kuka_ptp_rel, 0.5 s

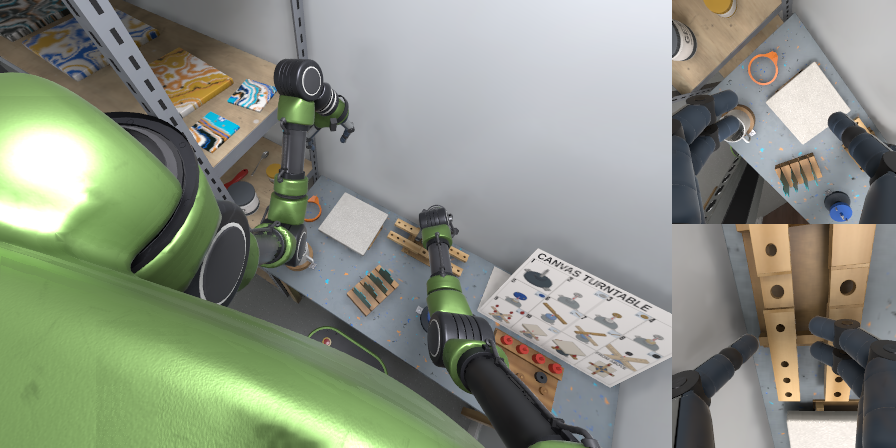R joints -25 23 53 -29 -38 -139, 632 -11 71, 8 0 -100, -100 1 -8, 42, tips 0 -30 146, 12 28 146, -12 29 146. L joints 20 20 120 31 -110 129, 545 352 410, 11 17 -98, 71 -71 -4, 74, tips 0 46 145, 12 -45 147, -12 -45 147. Torso joints 843. Base. Camera 88 36 979, 39 25 -89, 53 -85 0

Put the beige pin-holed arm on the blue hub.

R: PTP_REL {A1 -0.01, A2 4.81, A3 -13.86, A4 -7.49, A5 7.98, A6 8.99}
R: GRIP(42.2)
L: PTP_REL {A1 0.01, A2 -0.03, A3 0.10, A4 0.01, A5 -0.04, A6 0.02}
L: GRIP(73.9)
